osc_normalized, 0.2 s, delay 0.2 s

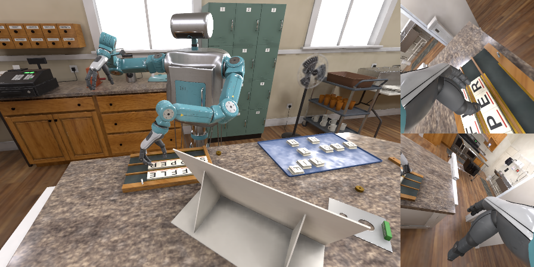R 421 -342 314, 0 0 -100, 100 0 0, 96, tips 15 -12 123, 21 106 124, 4 106 125. L 566 66 74, -13 18 -98, -66 72 22, 51, tips 15 -13 124, 21 -79 125, 4 -79 125. Base. Camera 1064 506 542, -80 -37 -48, -42 91 -1

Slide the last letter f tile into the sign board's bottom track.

[0.000, 0.000, 0.000, 0.000, 0.000, 0.000, -1.00, 0.000, 0.000, 0.000, 0.000, 0.000, 0.000, 0.000, 0.000, 0.000, -0.003, 0.304, 0.138, 0.011, -0.046, 0.257, -0.08, 0.000, 0.000, 0.000, 0.000, 0.000, 0.000, 0.000, 0.000, 0.000, 0.000, 0.000, 0.000]
